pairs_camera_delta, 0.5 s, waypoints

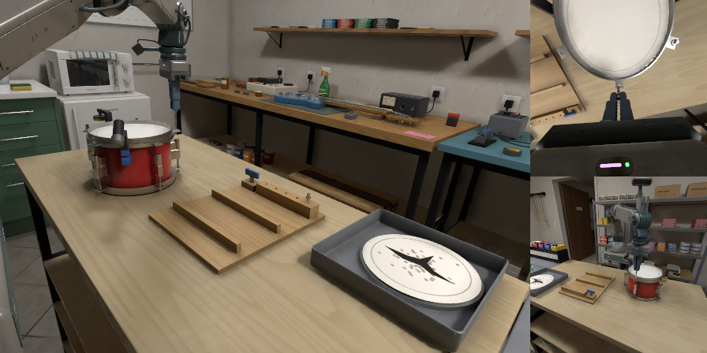R -253 -201 921, -5 92 38, -53 -35 78, 5. Base. Camera 381, 6 -93 -37

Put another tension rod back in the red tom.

position x=-1 y=+12 z=+8 rotation rx=+0.2 ry=+0.3 rz=+0.6 grip=-5 | base forward=+0 left=+0 turn_left=+0.0
